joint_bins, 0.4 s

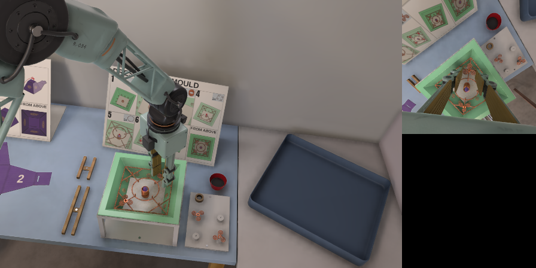R joints 36 33 110 0 37 9, 605 -421 142, 0 0 -100, -70 -71 0, 43. Torso joints 148. Camera -108 -509 1126, 68 -2 -73, 9 -99 10

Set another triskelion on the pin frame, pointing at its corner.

128 128 128 128 127 128 59 128
